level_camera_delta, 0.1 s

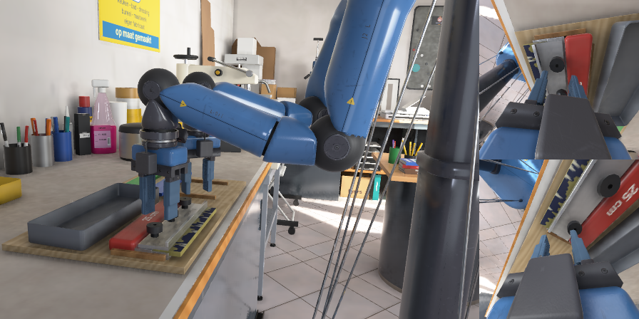R -90 242 866, 0 100 0, -85 0 -53, 44. L -142 243 699, 0 100 0, -88 0 48, 44. Camera 323, 1 20 98, 100 -4 0

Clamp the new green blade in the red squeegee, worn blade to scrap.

R515500515500540500493 L503500515500552500500
